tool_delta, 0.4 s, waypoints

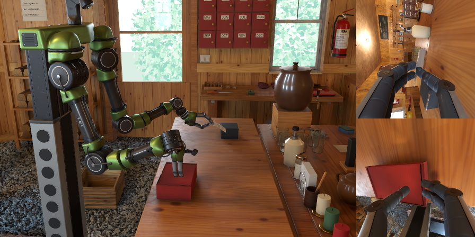R 1 683 1406, 8 95 30, -15 31 -94, 24, tips 0 -21 145, 12 20 146, -12 20 147. L 183 669 2034, 98 19 -9, -19 98 2, 0, tips 0 7 145, 12 -7 147, -12 -6 147. Base. Camera 1650, 0 30 95, 100 1 0

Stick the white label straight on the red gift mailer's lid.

R500500500t500500500i500501500m500500500 L616504469500502500500t500495498i500504498m500504498 B500500500
